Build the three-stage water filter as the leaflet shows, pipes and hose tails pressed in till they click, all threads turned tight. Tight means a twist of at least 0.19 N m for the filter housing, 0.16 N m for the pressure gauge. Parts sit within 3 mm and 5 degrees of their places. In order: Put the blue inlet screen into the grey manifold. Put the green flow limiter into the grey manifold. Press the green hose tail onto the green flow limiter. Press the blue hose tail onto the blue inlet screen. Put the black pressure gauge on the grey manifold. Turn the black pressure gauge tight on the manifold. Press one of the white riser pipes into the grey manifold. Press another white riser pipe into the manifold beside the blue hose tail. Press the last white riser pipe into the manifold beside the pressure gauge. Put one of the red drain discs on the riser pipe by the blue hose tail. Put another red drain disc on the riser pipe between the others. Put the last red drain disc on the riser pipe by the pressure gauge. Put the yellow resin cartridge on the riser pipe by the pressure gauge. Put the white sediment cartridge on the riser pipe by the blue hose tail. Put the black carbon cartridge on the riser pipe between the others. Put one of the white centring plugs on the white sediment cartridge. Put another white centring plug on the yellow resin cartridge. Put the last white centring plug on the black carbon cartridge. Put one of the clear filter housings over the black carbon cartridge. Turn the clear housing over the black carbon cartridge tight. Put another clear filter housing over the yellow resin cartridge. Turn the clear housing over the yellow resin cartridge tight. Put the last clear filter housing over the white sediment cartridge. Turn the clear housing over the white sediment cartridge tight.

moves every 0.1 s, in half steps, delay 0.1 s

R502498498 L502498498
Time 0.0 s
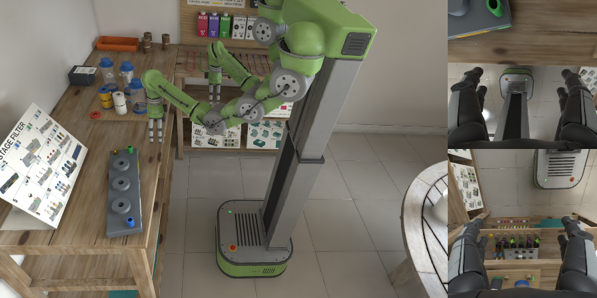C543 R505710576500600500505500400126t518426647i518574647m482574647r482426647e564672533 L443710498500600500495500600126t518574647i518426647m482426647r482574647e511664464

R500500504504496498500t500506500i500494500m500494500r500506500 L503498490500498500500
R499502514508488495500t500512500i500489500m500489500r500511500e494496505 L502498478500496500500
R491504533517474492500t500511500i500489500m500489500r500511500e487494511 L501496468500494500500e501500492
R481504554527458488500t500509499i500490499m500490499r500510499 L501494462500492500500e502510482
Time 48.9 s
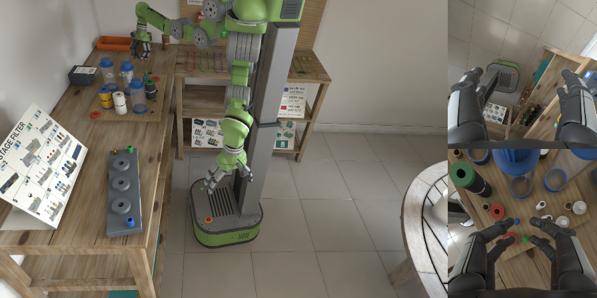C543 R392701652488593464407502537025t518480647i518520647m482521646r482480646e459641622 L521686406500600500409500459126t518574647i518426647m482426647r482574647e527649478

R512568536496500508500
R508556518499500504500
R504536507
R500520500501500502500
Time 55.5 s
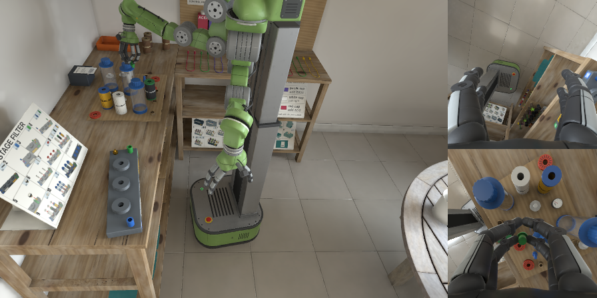C543 R391681599494596472407505537000t518494646i518507646m482513647r482486647e467638595 L521686406500600500409500459126t518574647i518426647m482426647r482574647e527649478

R490504396e497506465
R492508396496500501500e497508465
R496510394496502501500e500510466
R500514395e502512466
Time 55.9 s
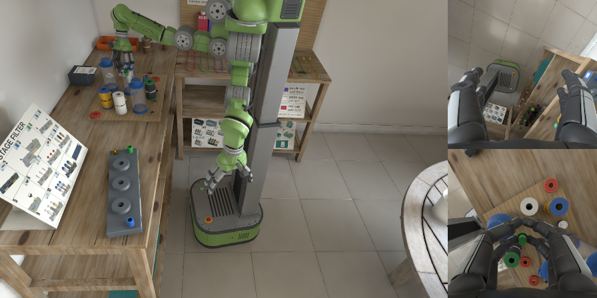C543 R388682572495596471408506538000t518494646i518507646m482513647r482486647e467640585 L521686406500600500409500459126t518574647i518426647m482426647r482574647e527649478

R505516396496504499500e502512466
R509514396e504512467
R513514397498504501500e506512467
R520516397498506501500e508512466
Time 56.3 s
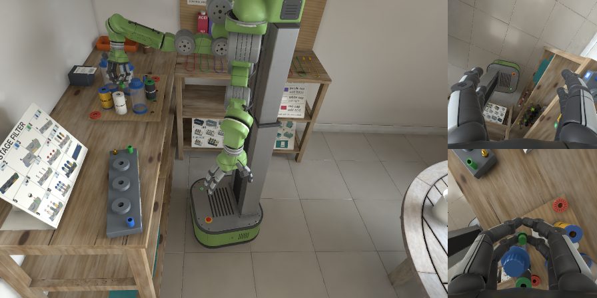C543 R389686549495595470409507540000t518494646i518507646m482513647r482486647e468642578 L521686406500600500409500459126t518574647i518426647m482426647r482574647e527650478

R523518400497506499500e509512468 Le500498500
R525520402497504499500
R527520401496504501500
R530520402497504503500
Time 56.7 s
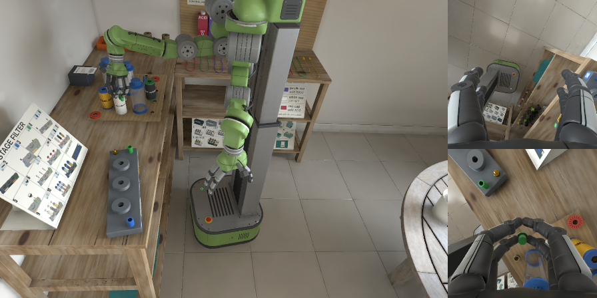C543 R393689529494595470410508543000t518494646i518507646m482513647r482486647e469644572 L521686406500600500409500459126t518574647i518426647m482426647r482574647e527649478

R532520404497504505500
R532522404495502506500
R532524404494502506500
R533526406494502508500
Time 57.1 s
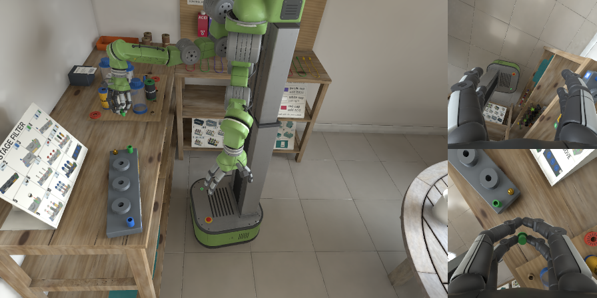C543 R400695507491594468411507545000t518494646i518507646m482513647r482486647e472646565 L521686406500600500409500459126t518574647i518426647m482426647r482574647e527650478

R534530407495500510500
R532534414493500511500
R527536426493500511500
R523538447495498510500
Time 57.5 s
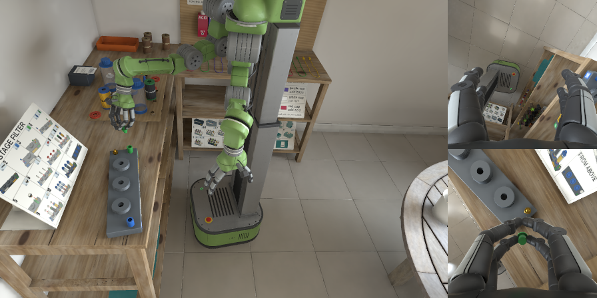C543 R407701486485593465411503546000t518494646i518507646m482513647r482486647e475650558 L521686406500600500409500459126t518574647i518426647m482426647r482574647e527650478

R516536464496498508500
R507526483
R503516497
R501508502
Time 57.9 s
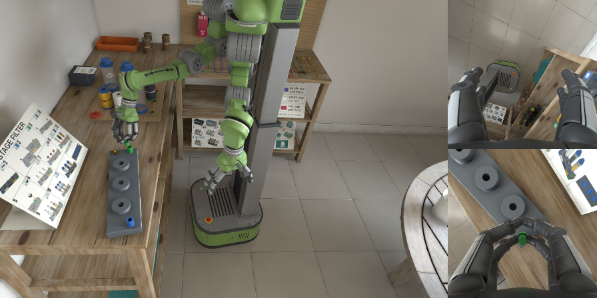C543 R410709477481591463411500545000t518494646i518507646m482513647r482486647e476653555 L521686406500600500409500459126t518574647i518426647m482426647r482574647e527650478

R501502502
R501500502
hold
hold
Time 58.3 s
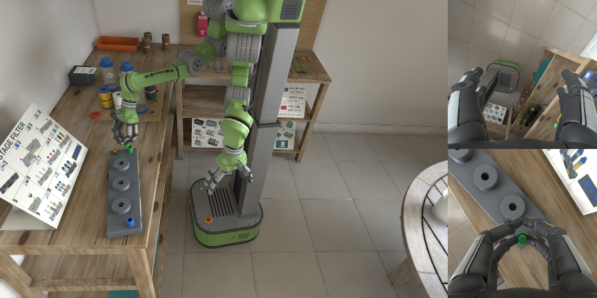C543 R410710477481591463411500545000t518494646i518507646m482513647r482486647e476653555 L521686406500600500409500459126t518574647i518426647m482426647r482574647e527649478

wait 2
R503500503
hold
R505500509
R507502515
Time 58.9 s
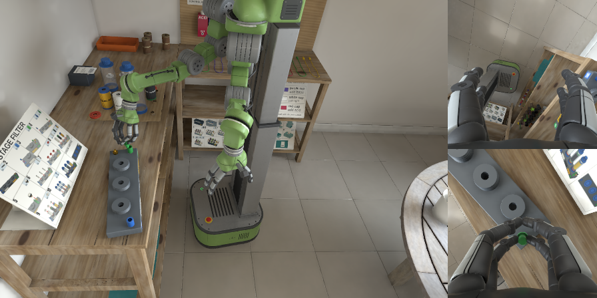C543 R410711477481591463411500545000t518494646i518507646m482513647r482486647e477653555 L521686406500600500409500459126t518574647i518426647m482426647r482574647e527650478

R507504515
R506502511
R504502507
hold
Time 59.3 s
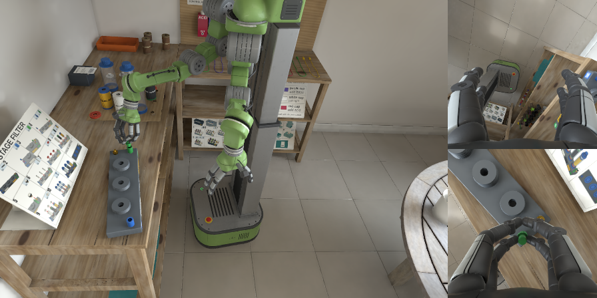C543 R411712479481591463411500545000t518494646i518507646m482513647r482486647e478654557 L521686406500600500409500459126t518574647i518426647m482426647r482574647e527649478

R501500504
hold
hold
R503498501498500501500
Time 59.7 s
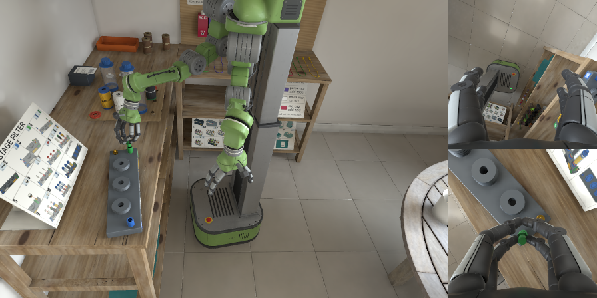C543 R411712479481591463411500545000t518494646i518507646m482513647r482486647e478655557 L521686406500600500409500459126t518574647i518426647m482426647r482574647e527650478

hold
hold
R501498504
hold
hold
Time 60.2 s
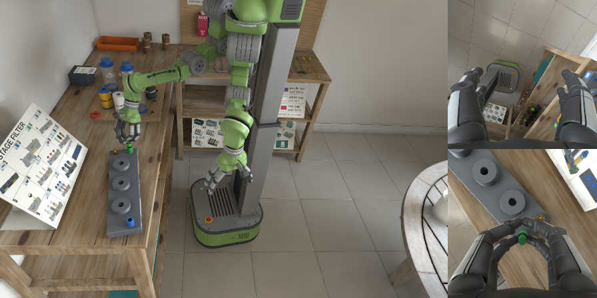C543 R411712479481591462411500545000t518494646i518507646m482513647r482486647e478655558 L521686406500600500409500459126t518574647i518426647m482426647r482574647e527650478

R501500504
R501504504
R501506504
R501506502
R501508502
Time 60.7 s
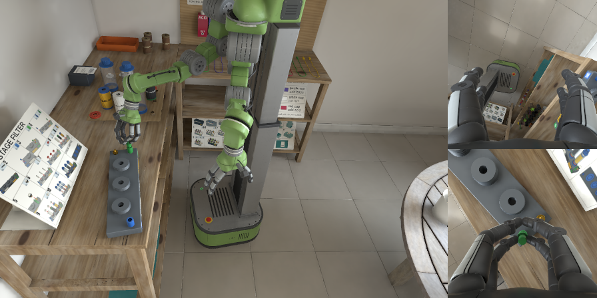C543 R411713480481591462411500545000t518494646i518507646m482513647r482486647e478655558 L521686406500600500409500459126t518574647i518426647m482426647r482574647e527650478

R503508501
R503506501
R503504501
hold
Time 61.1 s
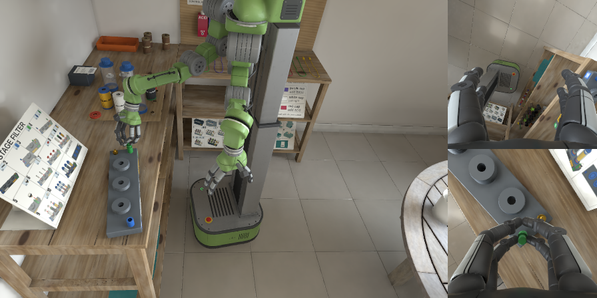C543 R411715479481591462411500545000t518494646i518507646m482513647r482486647e478656558 L521686406500600500409500459126t518574647i518426647m482426647r482574647e527650478

hold
R501498504
hold
hold
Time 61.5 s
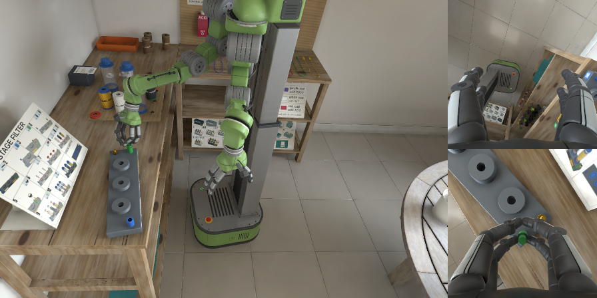C543 R411715480481591462411500545000t518494646i518507646m482513647r482486647e478656558 L521686406500600500409500459126t518574647i518426647m482426647r482574647e527650478

hold
R501498504
R502498506
hold
hold
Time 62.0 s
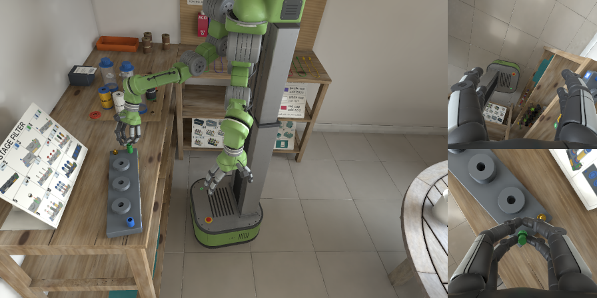C543 R411715480481591462411500545000t518494646i518507646m482513647r482486647e479656558 L521686406500600500409500459126t518574647i518426647m482426647r482574647e527650478

R501500502
R501502502
R501510502
R501518502
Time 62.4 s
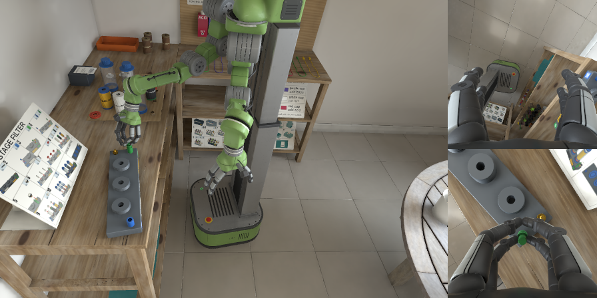C543 R411715480481591462411500545000t518494646i518507646m482513647r482486647e478656558 L521686406500600500409500459126t518574647i518426647m482426647r482574647e527650478

R501520502
R503522501
R503530501
R502536499
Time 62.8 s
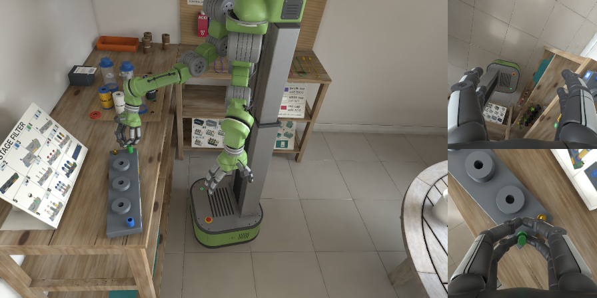C543 R411717480480590462411499545000t518494646i518507646m482513646r482486646e478656557 L521686406500600500409500459126t518574647i518426647m482426647r482574647e527649478

R500536500
R500536500
R501528502
R501518504
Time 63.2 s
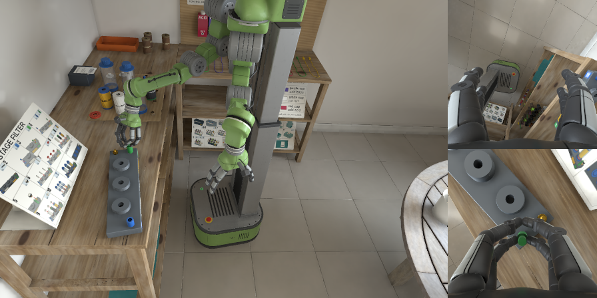C543 R411718480480590462411499545000t518494646i518507646m482513645r482486645e478656557 L522686406500600500409500459126t518574647i518426647m482426647r482574647e527650478

R503510503
R504502505
R504496505
R503494503
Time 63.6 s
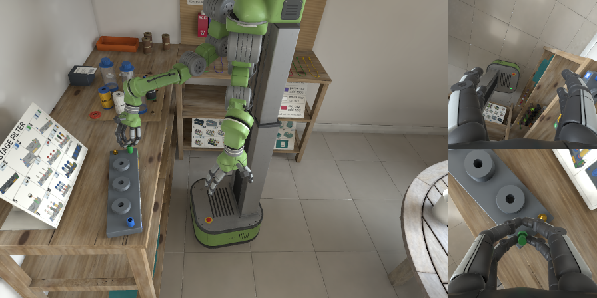C543 R411717480481591463411500545000t518494646i518507646m482513646r482486646e478656558 L521686406500600500409500459126t518574647i518426647m482426647r482574647e527650478

R503492503
R503490503
hold
hold
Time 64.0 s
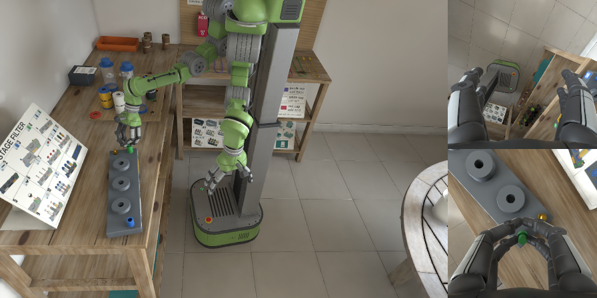C543 R411717480481591462411500545000t518494646i518507646m482514647r482486647e479656558 L521686406500600500409500459126t518574647i518426647m482426647r482574647e527649478

hold
Rt500501499i500498499m500495498r500505498
Rt500495500i500504500m500499499r500501499
Rt500489501i500510501m500504500r500496500
Rt500488501i500512501m500506500r500495500
Rm500506500r500495500
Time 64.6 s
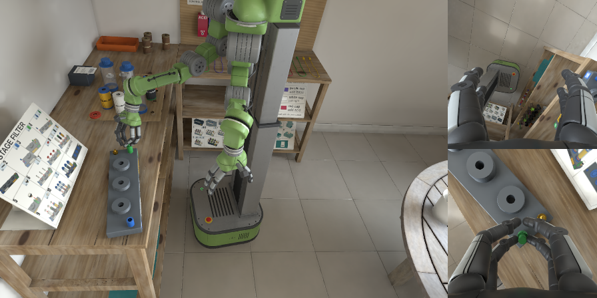C543 R411716480481590462411500545010t518486646i518513646m482515647r482484647e479656558 L521686406500600500409500459126t518574647i518426647m482426647r482574647e527649478

Rm500503500r500497500
hold
hold
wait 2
R501486504
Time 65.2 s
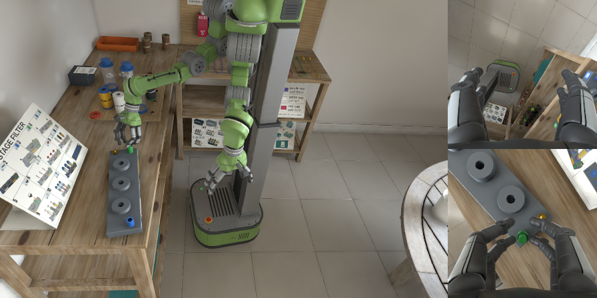C543 R411716480481591462411500545023t518481647i518519647m482520647r482480647e479656558 L521686406500600500409500459126t518574647i518426647m482426647r482574647e527649478

R500472506t500499500i500501500m500501500r500499500
R496462520e500494506
R491458538e501496516
R483460566501496497500e503496529
